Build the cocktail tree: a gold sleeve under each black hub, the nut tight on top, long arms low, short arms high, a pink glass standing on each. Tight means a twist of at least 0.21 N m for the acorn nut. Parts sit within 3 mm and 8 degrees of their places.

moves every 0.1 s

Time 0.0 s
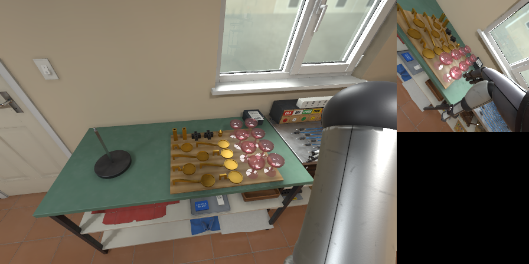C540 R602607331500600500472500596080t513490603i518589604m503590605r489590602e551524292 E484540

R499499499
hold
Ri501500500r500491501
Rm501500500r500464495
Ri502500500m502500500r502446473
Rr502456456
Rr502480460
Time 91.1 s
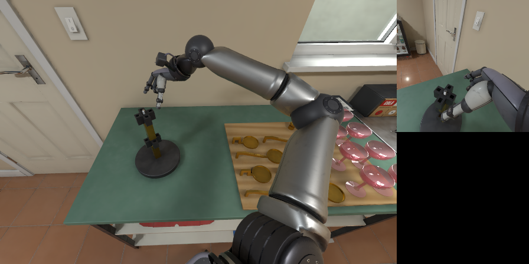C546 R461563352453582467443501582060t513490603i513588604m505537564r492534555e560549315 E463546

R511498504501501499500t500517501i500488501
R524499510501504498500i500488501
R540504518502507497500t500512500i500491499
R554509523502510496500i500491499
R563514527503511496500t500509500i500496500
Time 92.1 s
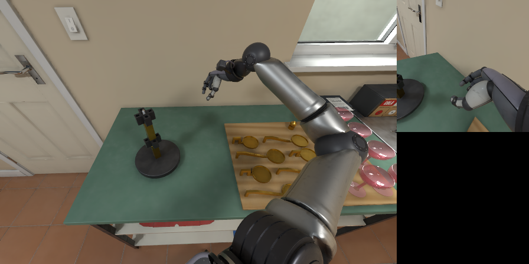C546 R507573373456589485468500595019t513518604i513563605m505537562r492534555e577566305 E463546

R568518526502514493500i499507501m500500501
R568519524502514493500
R569519523501515493500t500498500
R570519522501515493500
R570519521501516492500
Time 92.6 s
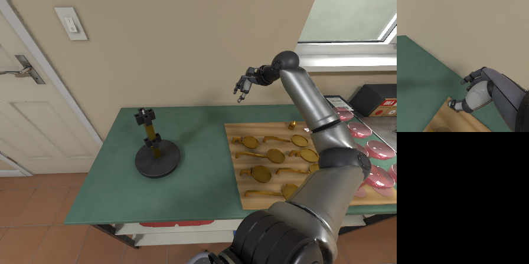C546 R539582384463593496490500599028t513511604i513567606m505537562r492534556e581575300 E463546

R569520519501517491500
R569521517500518491500
R569522514500519491500
R569523512499520490500
R568524510499521490500
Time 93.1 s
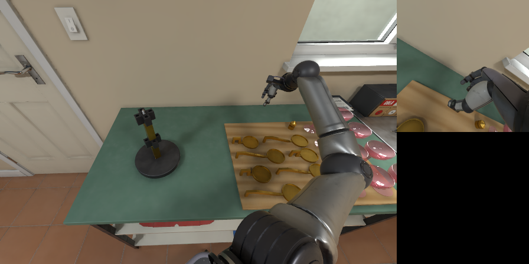C546 R570593391475597504518501598028t513511604i513567606m505537562r492534556e583578297 E463546

R568525507498522490500
R567527505497523489500
R566528503497524489500
R564531501496524489500
R560532499495524490500
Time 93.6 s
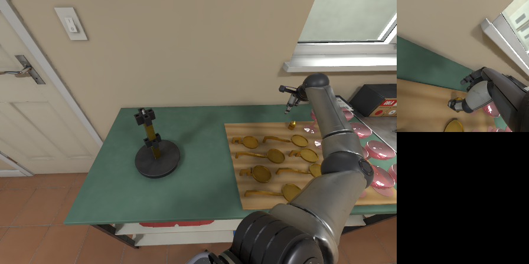C546 R600606393491600504551501586028t513511604i513567606m505537562r492534556e583578297 E463546

R553531498495522491500
R540526499496517493500
R526518499498511495500
R513508500
R504502499
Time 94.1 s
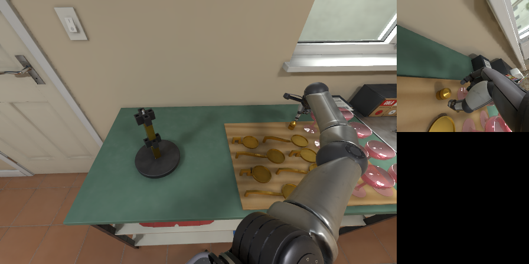C546 R615615393500600500567500574028t513511604i513567606m505537562r492534556e580573302 E463546

hold
hold
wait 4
R498499500
hold
hold
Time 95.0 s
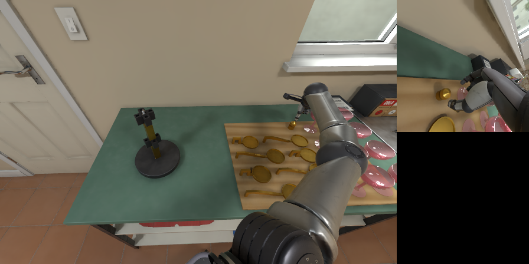C546 R615615393500600500567500574028t513511604i513567606m505537562r492534556e580573302 E463546

hold
R499512499500501500500
R498524500
R498532501
R498530501
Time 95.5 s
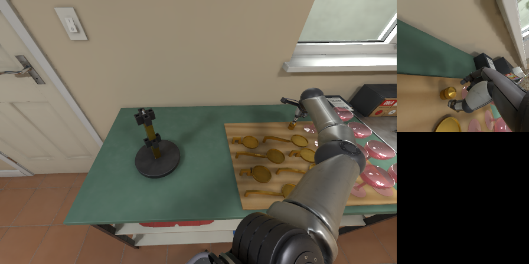C546 R615622393500600500568500574028t513511604i513567606m505537562r492534556e579573303 E463546

R499519499
R499509498
hold
hold
hold
R499498499t500505500i500495499
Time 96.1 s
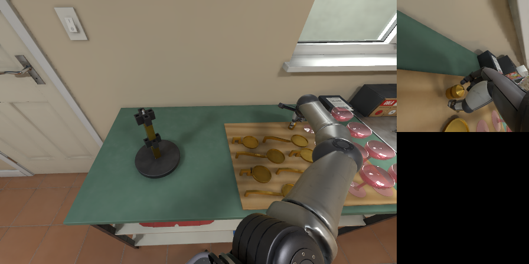C546 R615628393500600500568500573028t513511604i513567606m505537562r492534556e578573304 E463546

hold
Rt500505500i500495500
Rt500504500i500496500
R499499499t500504500i500496500
Rt500504500i500495500
R499499499500500499500t500504500i500496500
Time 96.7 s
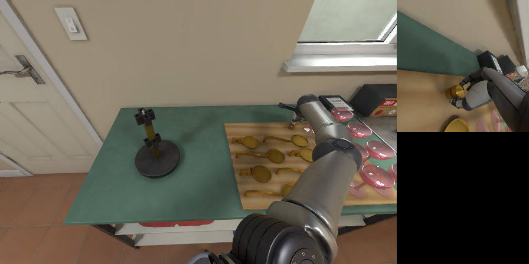C546 R615628393500600500568500574017t513518604i513560605m505537562r492534556e578573304 E463546

Rt500504500i500496500
Rt500501500i499500500
Rt500504499i500495499r500500499
Rt500509498i501490498m500500497r500500497
Rt501513497i502485496
hold
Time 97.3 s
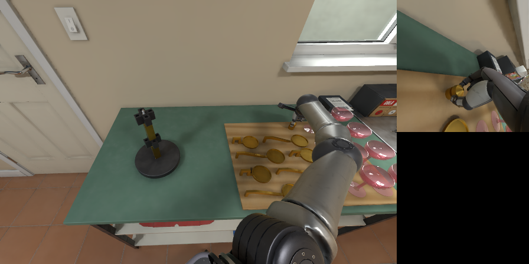C546 R615628393501600500568500573013t513521604i513557605m505537560r492534553e578573304 E463546

Rt501514496i502486496m500500497r500500498
Rr500500498
Rm500500497r500500498
Rm500500497r500500498
hold
R499498499t501514497m500500498r500500498
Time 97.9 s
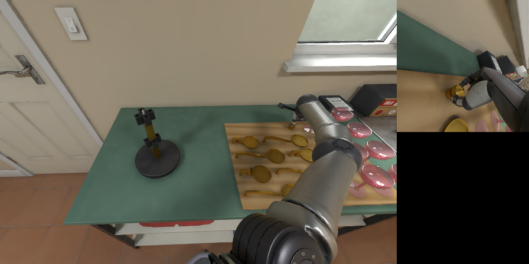C546 R615628393501600500568500574013t513521604i513557605m505537555r492534550e578573304 E463546

R498490499500499500500
R494482499500497500500m500501498r500501498
R482475501500491500500
R469471503500484500500
R454468504500477500500
